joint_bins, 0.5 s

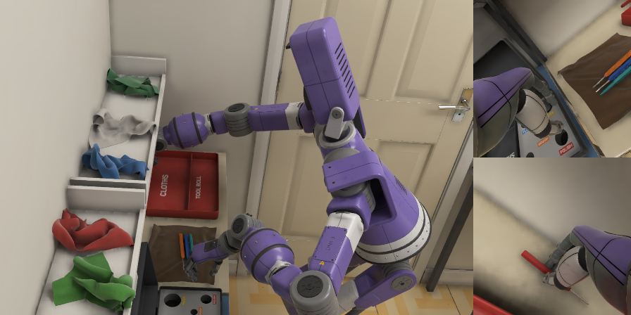R joints 97 27 -81 35 72 -35 11, 721 -280 15, 0 0 -100, 100 3 0, 8, tips 15 34 125, 21 57 126, 4 56 126, -12 52 121. L joints 92 69 -84 136 33 -69 72, 435 198 113, 0 0 -100, -100 7 0, 30, tips 16 -24 125, 21 -69 125, 4 -69 125, -13 -70 122. Torso joints 376. Base. Camera 472 1266 1305, -7 -80 -59, -100 1 9

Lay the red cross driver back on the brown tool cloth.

134 143 120 174 98 118 175 0 128 128 128 128 128 128 128 128 128 128 128 128 128 128 128 128 128 128 128 79 128 128 128 128 128 128 128 128 128 128 128 128 128 128 128 128
